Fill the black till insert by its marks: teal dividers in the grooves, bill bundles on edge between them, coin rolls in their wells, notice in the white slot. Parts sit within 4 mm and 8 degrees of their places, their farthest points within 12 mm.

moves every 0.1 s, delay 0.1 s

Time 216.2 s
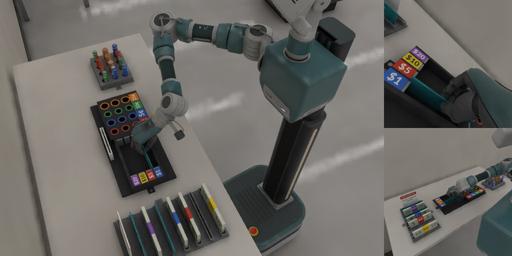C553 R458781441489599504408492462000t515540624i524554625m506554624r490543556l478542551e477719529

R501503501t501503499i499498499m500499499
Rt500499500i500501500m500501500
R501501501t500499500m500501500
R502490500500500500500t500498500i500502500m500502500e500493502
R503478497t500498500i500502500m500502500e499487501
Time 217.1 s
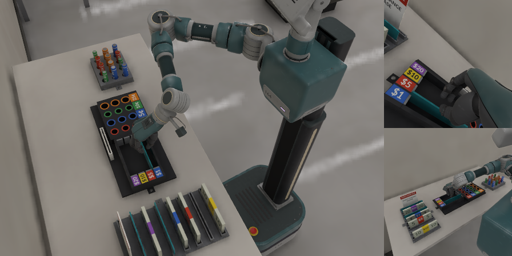C553 R460770434490599503408492462010t515534624i524560625m506560625r490542557l478541551e475714525

R516497450r500499503l500499503
R516498450499500499500t500499500r500499505l501499505
R517499450
R517499450498500500500r500500504l501500504
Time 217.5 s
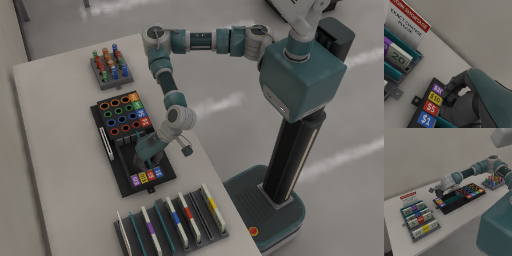C553 R467768410492600502408493462013t515533624i524561625m506561625r490540564l479539558e472714499

R516499450l500500502
R516499450498500499500r500500501
R516499450
R516500450
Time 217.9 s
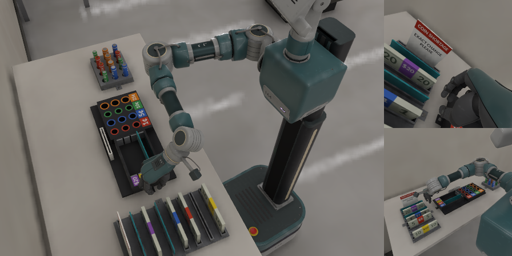C553 R472768392493600500408494462013t515533624i524561625m506561625r490540566l479539559e473715483

R516503451499500500500
R515508454498500499500
R511515467
R507519482
